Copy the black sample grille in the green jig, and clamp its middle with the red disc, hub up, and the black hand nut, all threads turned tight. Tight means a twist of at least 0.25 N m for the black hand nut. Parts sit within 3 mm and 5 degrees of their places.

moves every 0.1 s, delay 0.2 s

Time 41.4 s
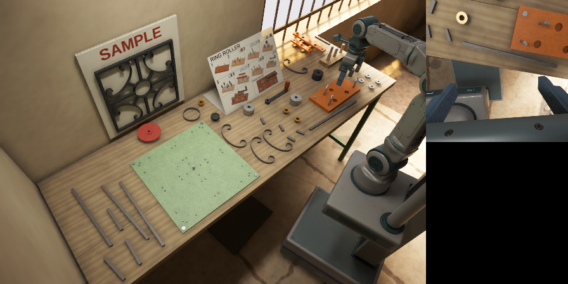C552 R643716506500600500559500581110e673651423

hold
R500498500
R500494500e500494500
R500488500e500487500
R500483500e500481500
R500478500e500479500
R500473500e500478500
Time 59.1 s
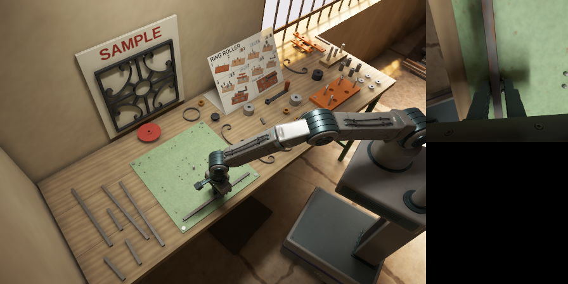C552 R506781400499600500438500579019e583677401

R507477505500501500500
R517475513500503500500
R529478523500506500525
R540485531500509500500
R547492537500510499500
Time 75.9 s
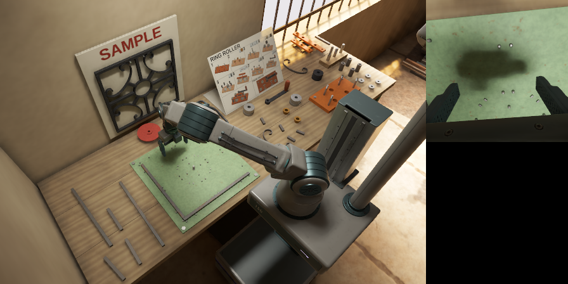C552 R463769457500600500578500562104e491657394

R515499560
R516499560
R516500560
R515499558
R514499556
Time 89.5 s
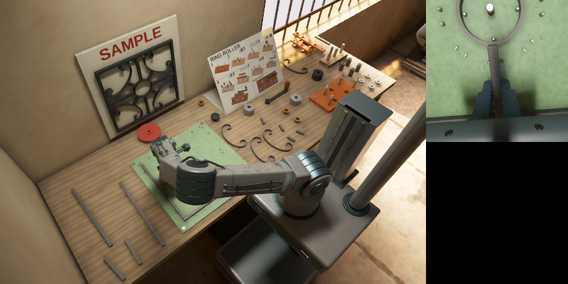C552 R463774417508599507562500421011e490666347

R500500500
R501503500
R501507500
R500508500
R499507501
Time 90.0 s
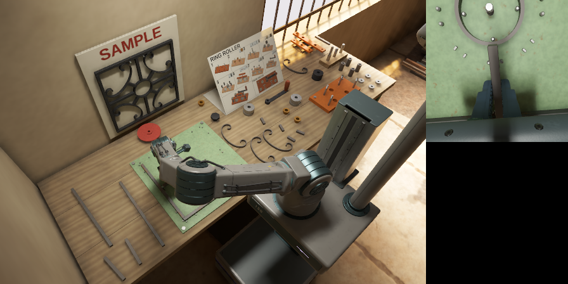C552 R463776416508599507562500422011e490667347

R500505500e498507498
R500504499e499505498
R499502499
R498501499
R498502499499500502500
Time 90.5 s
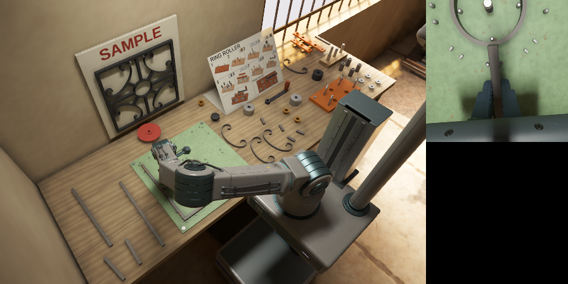C552 R462778416508599507562500422011e489669347

R499503499497500504500
R500503500496500505500
R500503500496500504500
R500503500497500503500
R501503500498500502500
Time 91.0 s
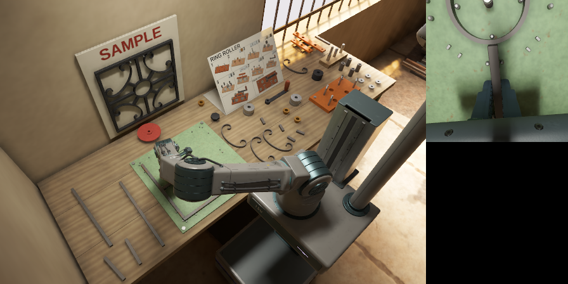C552 R462780416503600503562500422011e489667350

R501501500499500502500
hold
R500500500
hold
R500500500500499500510
R500500500500500500508
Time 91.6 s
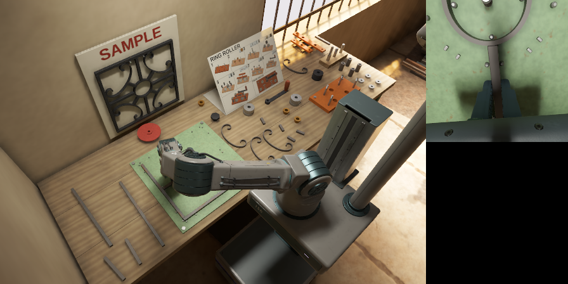C552 R462781416500600501562501422011e489666352

hold
hold
R500499500
R500491500
R502481501
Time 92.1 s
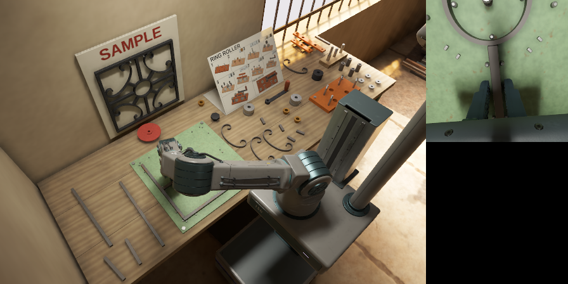C552 R462781416500600501562501422019e489666352

R512474506500504500500
R523473513500509500525
R537479521500515500500e507483506
R547487526500519499500
R553493529500522499500
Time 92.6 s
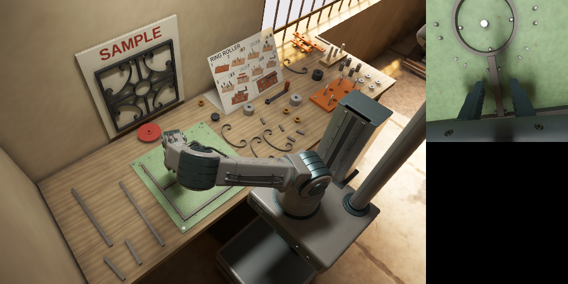C552 R471770421500600501553501415044e493657353

R555495531500523500500
R556497532500523500500e498494530
R556497532500523500500e497498533
R556497532500523499500e497500536
R557497532500523499500e498500540
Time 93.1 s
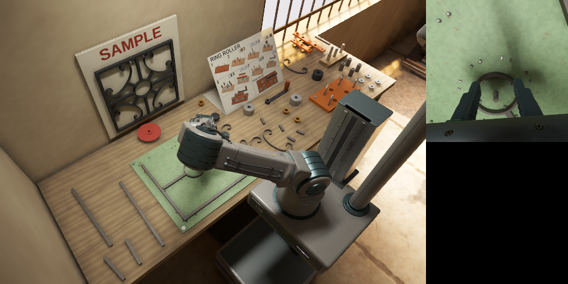C552 R500767436500600501515501401044e492653367

R557497532500523500500e499502544
R557497532500523500500
R557497532500523500500
R556497532500523499500
R556497531500523499500e509509552
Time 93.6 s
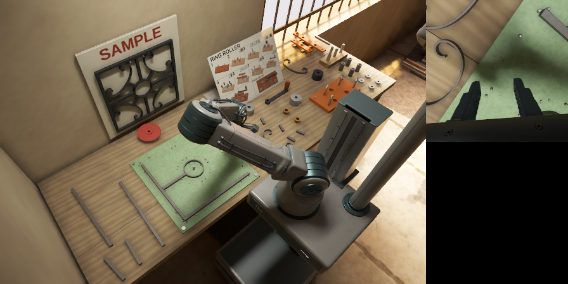C552 R529765452500600500473500404044e493653391

R556497531500523499500e512511552
R555497530500522500500e516510552
R551497528501520500500e519509548
R539498521501516500500e516508536
R526498515500511499500
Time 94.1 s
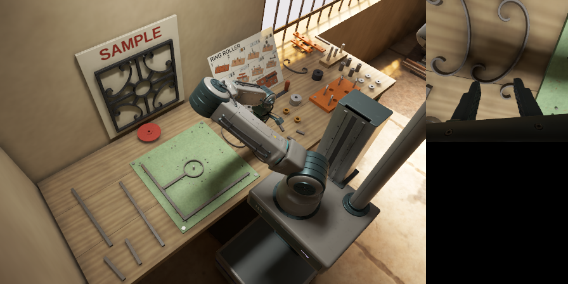C552 R558764467500600500438500422044e501658418

R513499507
hold
R500500500501500500500
hold
R500500500
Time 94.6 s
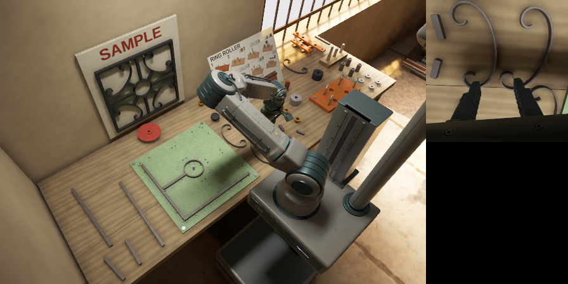C552 R565763470501600500430501428044e504659424

R501501499500500500474
R505507495
R510515490
R515524485500501500500
R516529484
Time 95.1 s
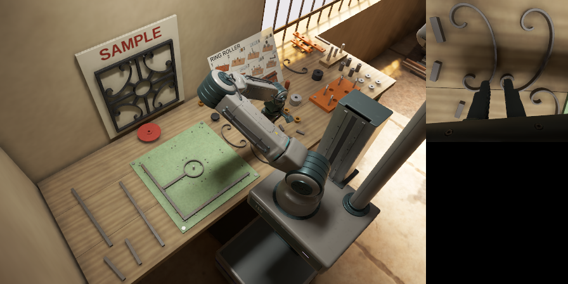C552 R567766468501600500430501428018e505660426

R512529488500501500500
R506526494e501520513
R501520498e500518509
R500514500e499512506
R500508500e501507504
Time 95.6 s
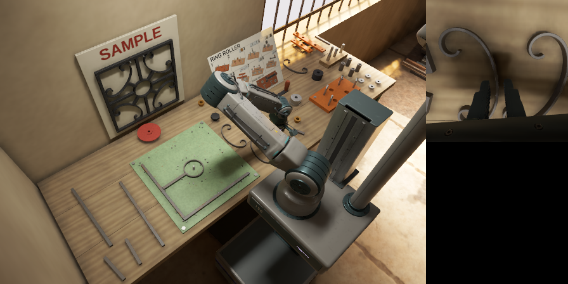C552 R572780463501600500429501429018e506669433

R500504500e501504502
Re500502500
hold
hold
R500500500500500500482
hold
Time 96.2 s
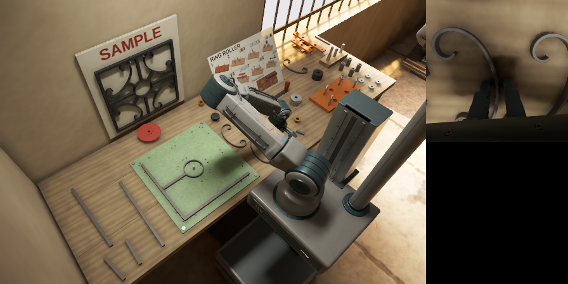C552 R572782463501600500429501429018e506671434

hold
hold
R500495500
R500485500
R497476498500496500500
R492470494500490500500
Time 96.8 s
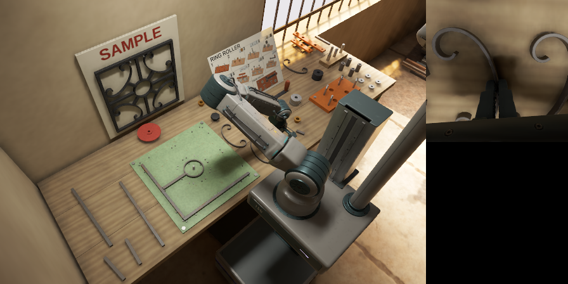C552 R572781463501600500429501429004e506669433

R485473490500482500500
R478482486500474500500e489482470
R473491484500468500500e487488469
R470496483500464500500e487490468
R469499482500463500500
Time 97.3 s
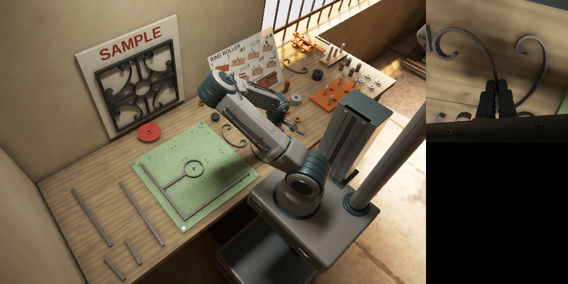C552 R564769459501600500454501411004e502658420

R469500481500463500500
R469500481500464500500
R469500481500464501500
R469500482500463501500e493493468
R469500482500463500500
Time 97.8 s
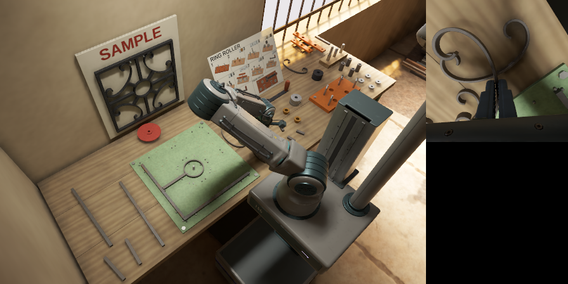C552 R548769450501600500518500402004e497653403

R469500481500463500500
R469500481500464500500
R470499482500464501500
R469500481500463501500e500494470
R469500481500463500500
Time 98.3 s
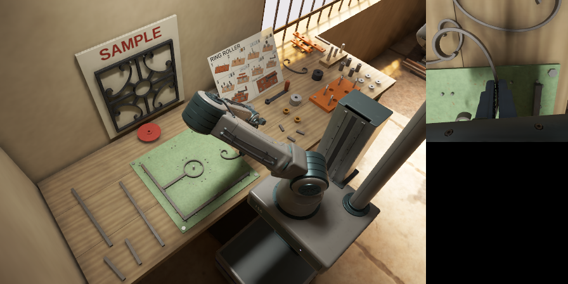C552 R532769441501600500575500433004e495649387

R469500481500463500500
R469499482500463501500
R470499482500464501500
R470499481500464500500e503496475
R470500481501463500500e503498476
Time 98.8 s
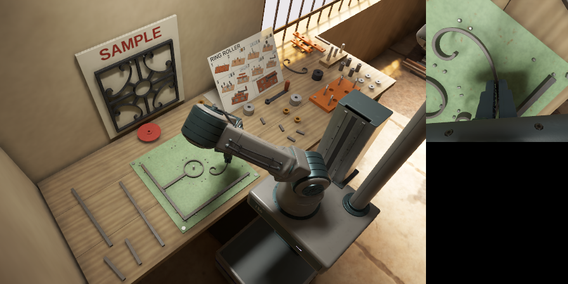C552 R516769432500600500600500495004e497646373

R469500481501463500500e504498479
R469500482500464500500e505497483
R470500482500464500500e504497485
R470499482500463501500e504498486
R470499481500463501500e504498487
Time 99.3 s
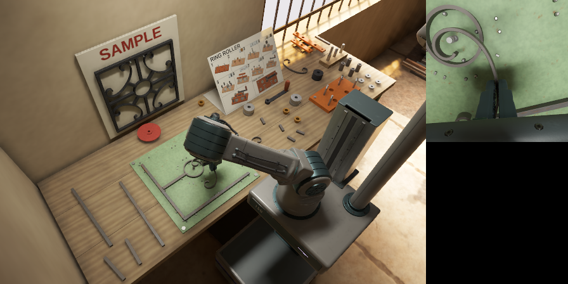C552 R500769422501600500582499557004e498645362

R470500482500464500500
R471502483500466500500
R474506484500469500500
R480510488500476501500
R487514493500485501500
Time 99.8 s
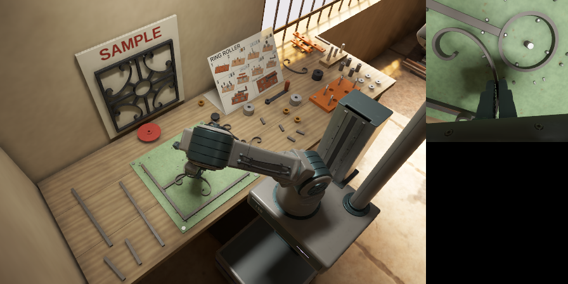C552 R485770414501600501531499595004e499645357

R493512497500493500500
R498507499500497500500
R500501499
hold
hold
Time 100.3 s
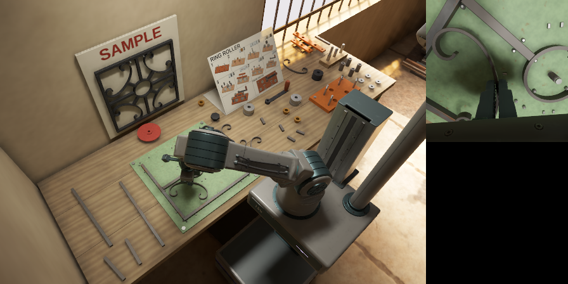C552 R480775411500600501511499599004e497647358

R500503499
R501507499
R501509499
R500508500
R500507499
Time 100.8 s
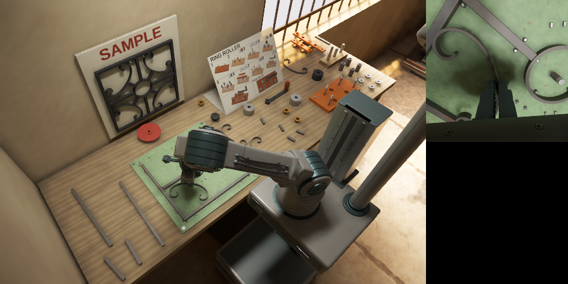C552 R480777410500600501511499599004e496648359

R500506499
R500503498
R500501498
R500500497
R500501498
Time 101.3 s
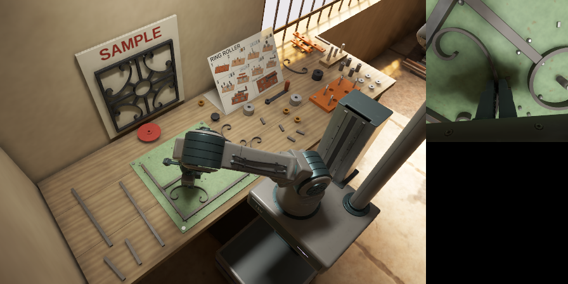C552 R480780410500600501511499599004e495650359

hold
hold
hold
R500500500500500500510
R500500500500500500507
hold
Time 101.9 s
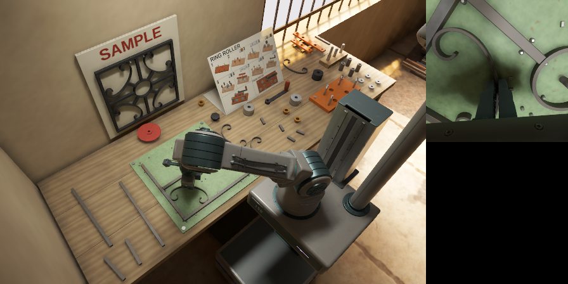C552 R480780409500600501512499599004e495650359

hold
R500495500e502498495
R500486499
R496478493500501500500
R489475484500503500500
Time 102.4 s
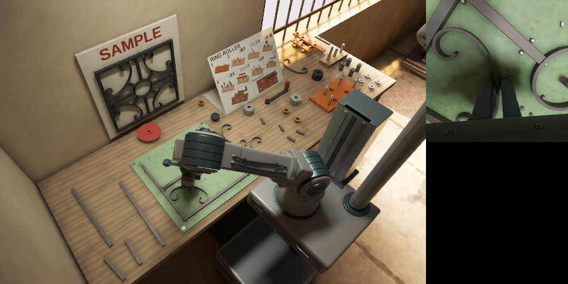C552 R480779409500600501512499599011e496649357

R480478471500506500533
R471486460500509500500e513502461
R466493452500510499500e510511458
R464498448500510499500e508516459
R463499447500511500500e507517463
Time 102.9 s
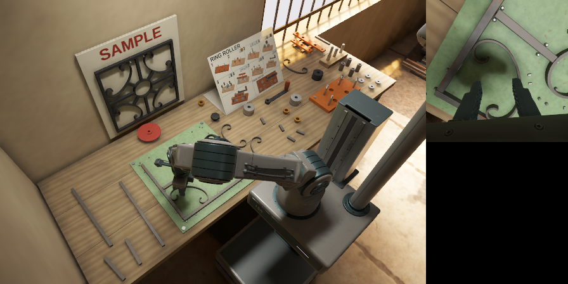C552 R470769396500600501521499598044e503647341

R463500447500511500500e506519467
R462500447500511500500e506520471
R462500447500511501500e505522473
R462499447499512501500e503523477
R463499447499511500500e501524481
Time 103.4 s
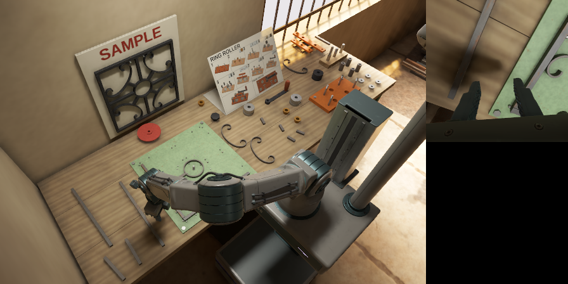C552 R450769369501600501540499592044e506657324

R463500448500511500500e499526484
R462500447500511501500e496528487
R463500448500511501500e494528492
R465500451499511501500e491528497
R470499459499509500500e490526501
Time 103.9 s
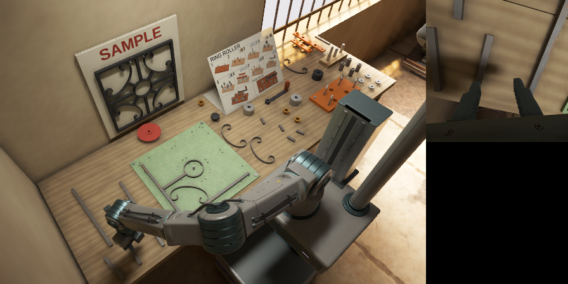C552 R430768342500600501557499582044e505672316

R478499470499506500500
R486500483500504501500
R494500493
hold
hold
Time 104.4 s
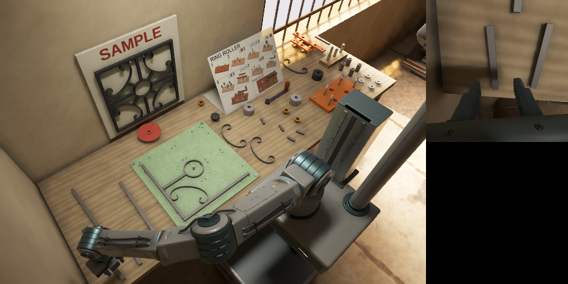C552 R418768326500600501567499574044e501681317

hold
hold
R496504503499500500480
R493510506
R490518510
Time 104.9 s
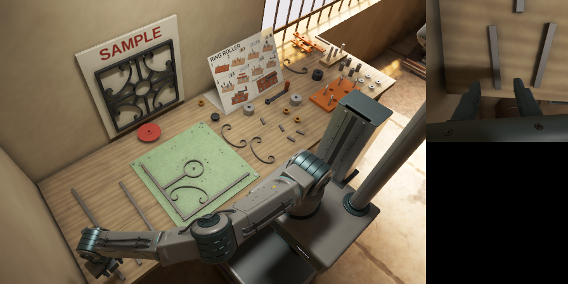C552 R417769326499600500567500575038e501681317

R490522509
R493522506
R497520502
R500517500
R501513500
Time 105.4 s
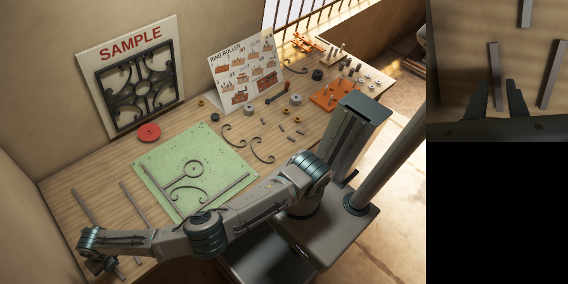C552 R414779329500600500567500574024e496688322

R500508500
R500505500
hold
hold
hold
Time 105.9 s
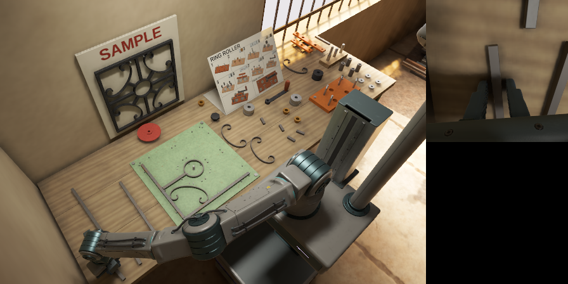C552 R414783329500600500567500574024e496691322

R500499500500500500476
hold
hold
hold
R500494501
R501484501
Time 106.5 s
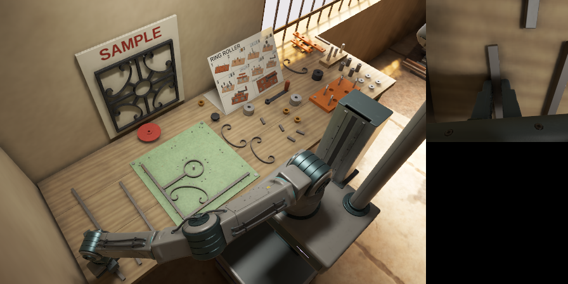C552 R414783329500600500567500574011e496691322

R505474505e507482494
R514469513501501500500
R525473525501502500500
R535481536501502501500
R542491544501502501500e520465491
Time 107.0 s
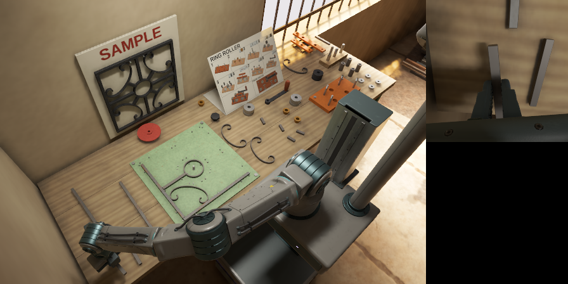C552 R419772334499600501568500574011e500679319

R546496547502503500500e517470495
R547499548502503500500e513474499
R547500548502503501500e510473504
R547500549e507474508
R548500549501503501500e504476513
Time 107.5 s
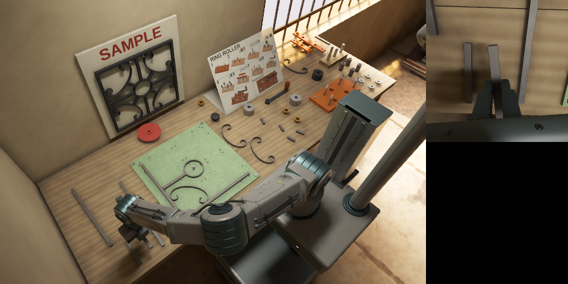C552 R442769358497600503571500570011e508663317

R547501549502503501500e502478516
R547500548502503500500e499479519
R547500548502503500500e496481523
R546500548501503501500e494482526
R547500548501503501500e492484530
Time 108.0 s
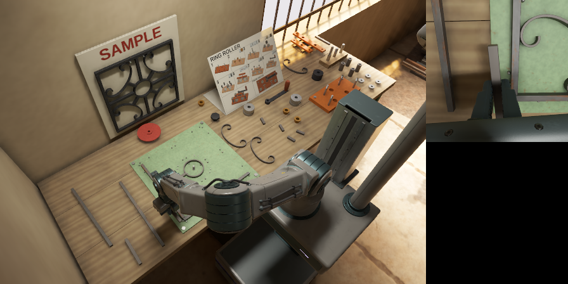C552 R468769382496600506574499567011e509651326

R546500548502503501500e491486532
R545501547502503501500e489490534
R542504544e486497534
R534507535501502500500e484504529
R522511523501501500500
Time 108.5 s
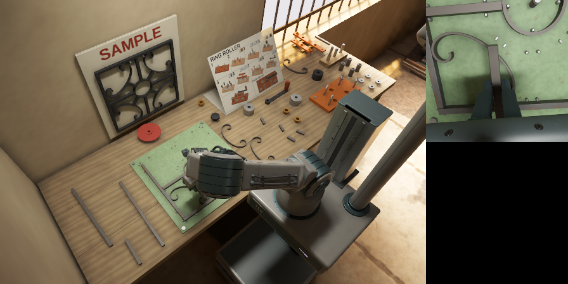C552 R492770406494600508578499563011e503645344

R511511511
R504506504501500500500
hold
hold
hold
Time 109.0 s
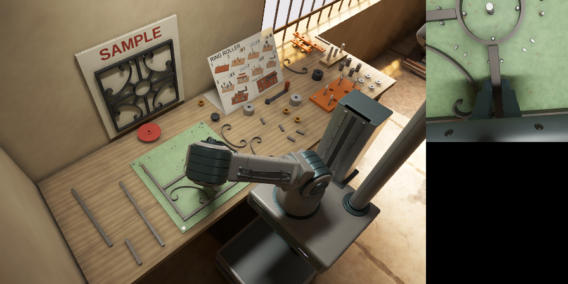C552 R498774412495599509578498562011e499648349

R500504500
R500507500
R500508500
R500507499
R500506499500499500500
